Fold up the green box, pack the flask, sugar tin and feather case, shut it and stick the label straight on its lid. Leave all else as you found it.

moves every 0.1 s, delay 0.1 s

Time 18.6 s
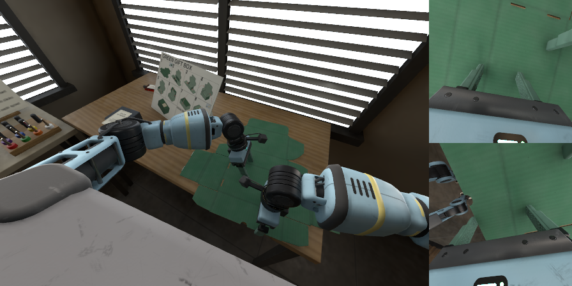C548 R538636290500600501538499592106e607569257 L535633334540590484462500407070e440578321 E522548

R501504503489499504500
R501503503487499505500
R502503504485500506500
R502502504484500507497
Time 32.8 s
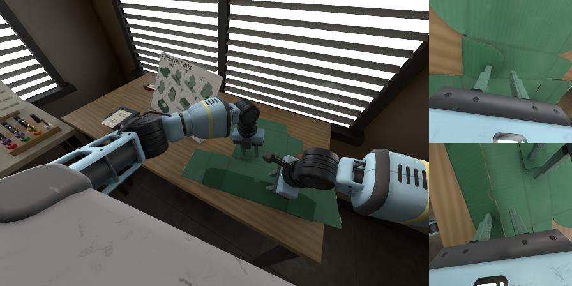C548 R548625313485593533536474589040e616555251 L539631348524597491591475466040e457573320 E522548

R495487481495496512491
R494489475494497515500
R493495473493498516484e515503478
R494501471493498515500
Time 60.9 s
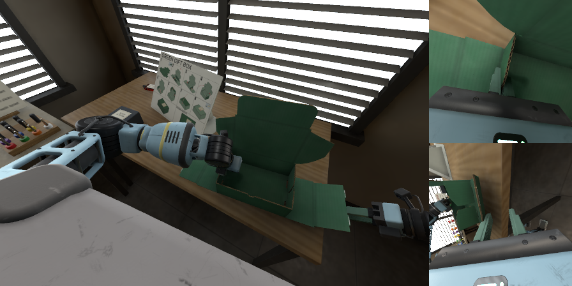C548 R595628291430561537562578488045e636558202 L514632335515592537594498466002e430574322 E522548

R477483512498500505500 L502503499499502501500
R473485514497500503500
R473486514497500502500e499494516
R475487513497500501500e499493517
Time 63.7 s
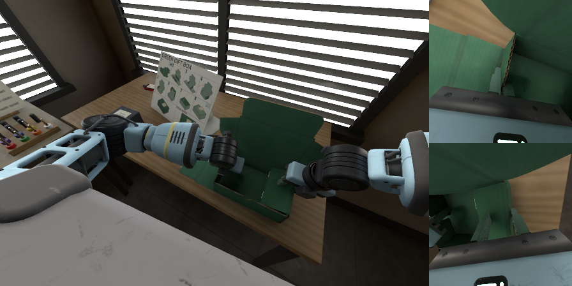C548 R559619306499596528592512462039e612526252 L514633335514592537594500465002e430574322 E522548

R503512502503502489497e492514512
R503516502504501492500e494517510
R502519503504501495500e494515509
R501521503505500497500
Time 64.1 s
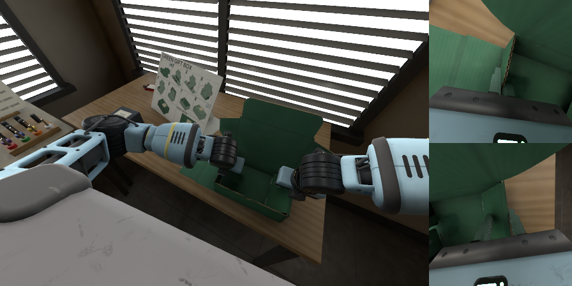C548 R560624307514593533592501460035e609532257 L514633335514592537594500465002e430574322 E522548

R501520502505500497490
R501515501503500499500
R500508500501499500489e503511499
R502506499e505508497
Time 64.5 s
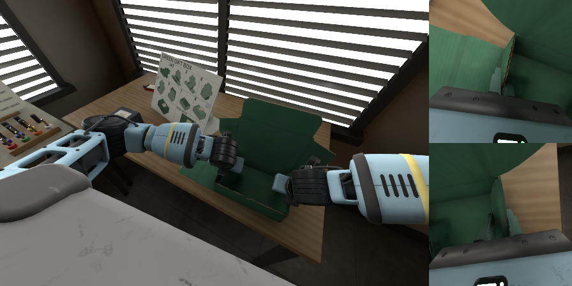C548 R561629308518590539591500459028e608535259 L514633335514592537594500465002e430575322 E522548

R504505499499498500490e504504497
R505504498498498500490
R505504498498498499490
R505503498499498498490
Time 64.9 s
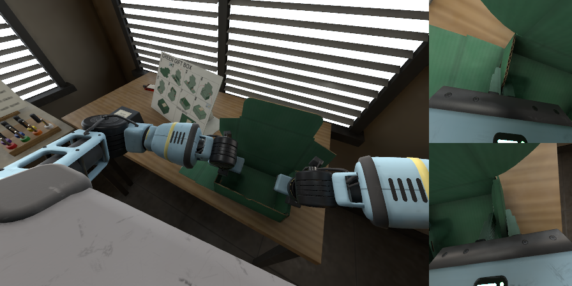C548 R562628308516591540591502459022e611537256 L514633335514592537594500465002e430574322 E522548

R504502498499498497490
R503502499499499497490
R502502499499498498492
R500501500499498498494
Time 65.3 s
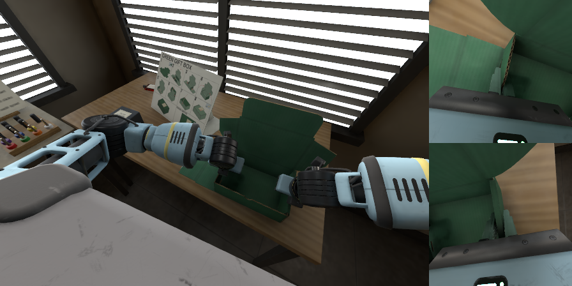C548 R563628307517590539591501458011e611536256 L514633335514592537594500465002e430574322 E522548

R499500500499498499494
R499500500500498500495
R498500500500497501495
R498500500500497501495
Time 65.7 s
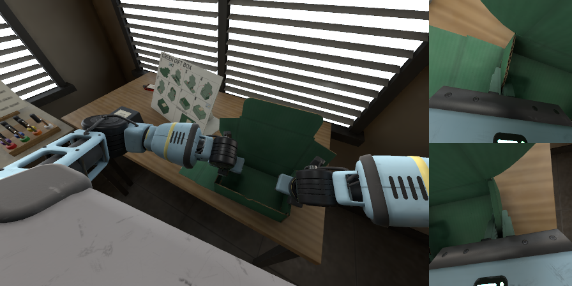C548 R563628307519590538590499457009e610536257 L514633335514592537594500465002e430574322 E522548

hold
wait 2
R498506500500497502508
R498511500500498502500
R499517500500499501500
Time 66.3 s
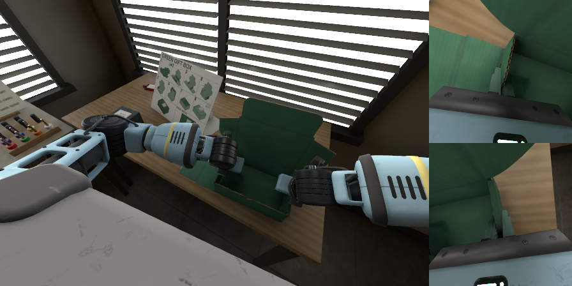C548 R563629308519590538590499457010e611537257 L514633335514592537594500465002e430575322 E522548

R499520500500500501508
R500521500500501502500
R500517500
R501516500500500501500e502515499
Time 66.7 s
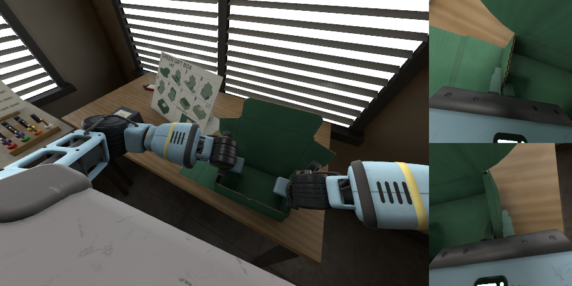C548 R563633308519591538589500455010e610541258 L514633335514592537594500465002e431575322 E522548

R501515501
R501515501501500500500
R501514502502500500508
R501513502502500500490 L502504500499501500514
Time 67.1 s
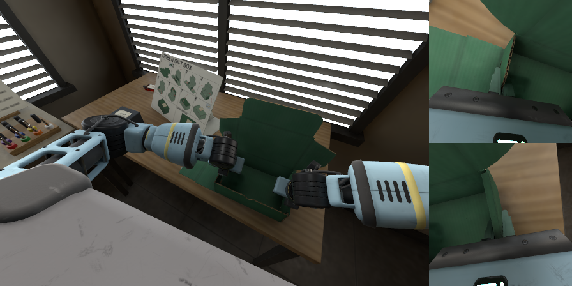C548 R563633307519591536589500455010e611542257 L514633335514592537594500465002e431575322 E522548

R501507501501500500500
R500501501 L501499501
R500500501 L500481501
L500460501e499478507
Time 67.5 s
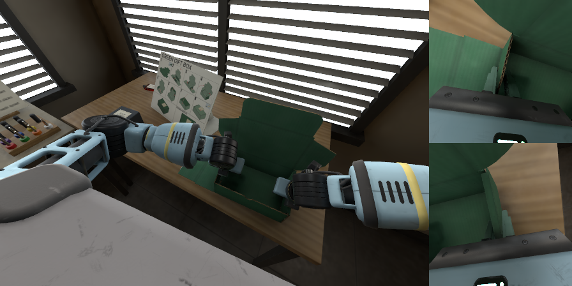C548 R562633307518591537589500455009e611541256 L514630334514592536593500464016e430573322 E522548

R501500500500500500500 L499452501
R502500500 L497457501498500499500
R504500503 L492466502496501497497
R505500504500499500500 L486475503494502495500
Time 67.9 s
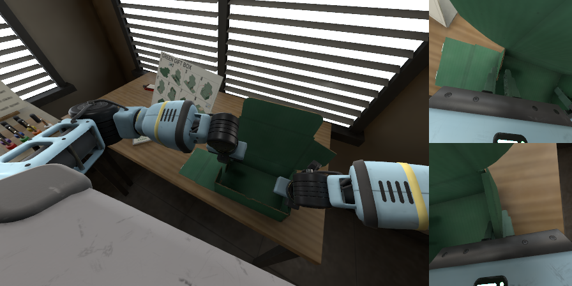C548 R563633307519591536589500455009e611542256 L513613334516592535593497464016e429566324 E522548

R506500505501498501500 L479486504492503493496
R508500507501497501500 L475494505490504492496
R510500508501497501500 L472499505489504491500
R510500508501497501500 L471501505488504490500e455498483
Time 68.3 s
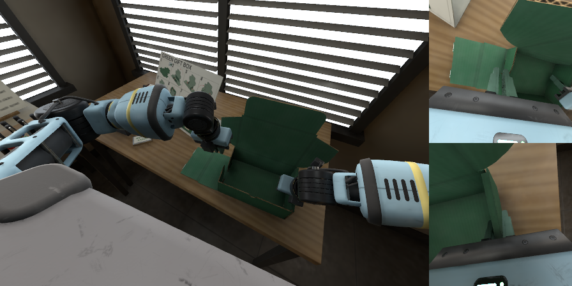C548 R567633310516591538591501459009e613541254 L502607337529594519590480460009e410563320 E522548

R509500507501498502500 L470503505488504489500e456497481
R509500507501498502500 L470505506489504488500
R507500505500498502500 L468511507489505487500
R505500504501498502500 L466516509490505486503
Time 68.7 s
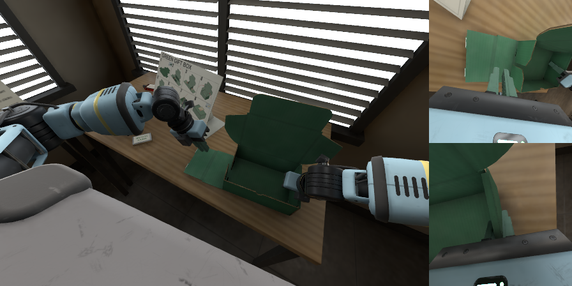C548 R571633313513591539592503462009e615541252 L489609339546589500581458459009e391563311 E522548

R503501502501499502500e507508492 L464525512491504484503
R501500501501500503500e508511491 L464531513492503482497
R500500500502500504500 L470534511494503484500
R500501499502500504500 L479535507496502488500
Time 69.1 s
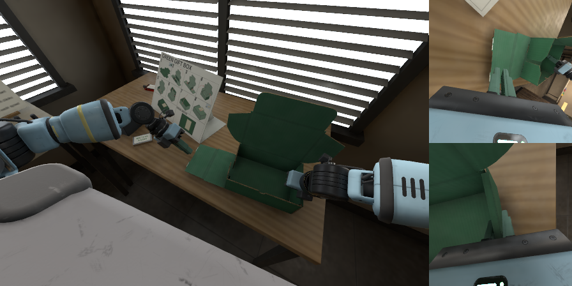C548 R572633314509591540593508463009e619544249 L474622345566574487565435462005e381567302 E522548

R501499500502500503500 L495529502498501494500
R501500500501500502500 L509522496500501498505
L521511491500501499500
R499500500499500499500 L524501490498501498525
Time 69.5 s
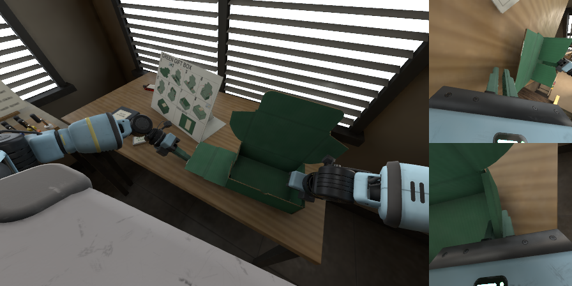C548 R572633314506591542592511463009e620545247 L475631344571569485561430462010e382571301 E522548

R499500501498500496500 L522491492496501494500
R499501501497500493500 L521488492493502490521
R497500502498500494500 L522485492493502491500
R497499501500500497500 L522483492494501495500
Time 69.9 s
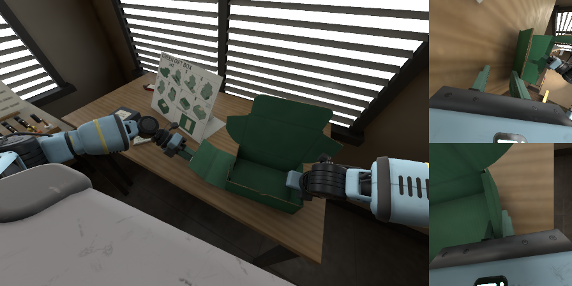C548 R572633313515592537593500463009e616543251 L484626341577559478552421468045e386575302 E522548

R497499501501500500500 L527482490496501498500e510498510
L531484489496501500500
R499500501500500500500 L529485492497500501500
L528488492497500501500
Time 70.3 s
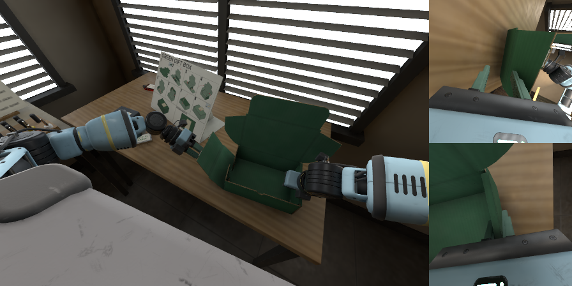C548 R571633314516591538593500463009e615543252 L496619337578557474551418472045e391574307 E522548

R499500500 L529490492497500501500
L529493492497500502500
L529495492497500501500
L528497491497500501500
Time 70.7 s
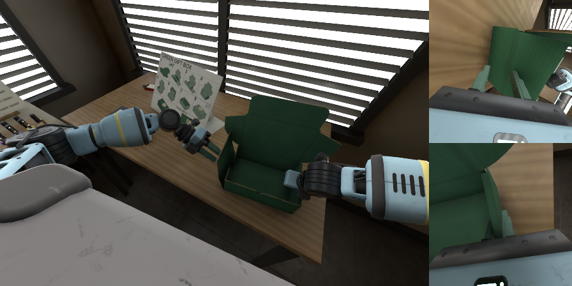C548 R571633314516591537593500462009e615543252 L508615333577557471552418476045e399576312 E522548

L526498491498500501500e519500510
L524498492498500501500
L516498494
hold
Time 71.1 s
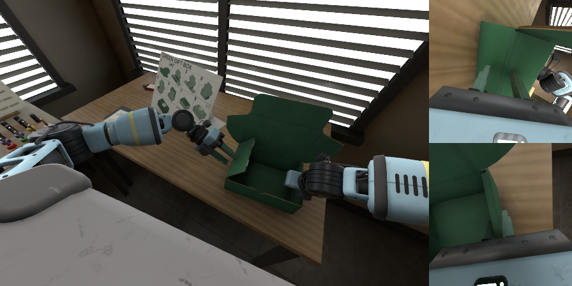C548 R572633313515592537593500462009e616543251 L517614330576557469553418478045e406576315 E522548

hold
hold
hold
L503502499505500508504
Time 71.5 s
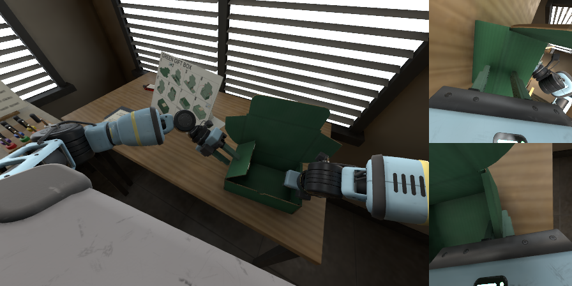C548 R572633314516592537593499463009e616543252 L518614330576557469553418479045e406576315 E522548

L504502498510500515508
L504502498512500518500
L503503499512499519500
L503504499513499519500
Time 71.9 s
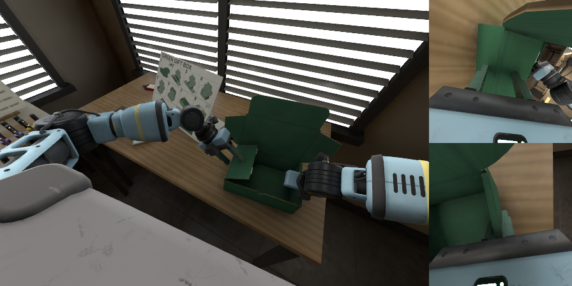C548 R571633314516591537593499463009e616543252 L519615329559578481571438467053e412568320 E522548

L502505499513499518500
L501506499514498517500e524483510
L500507500514497517495e526484509
L499507502514497516500e527487507
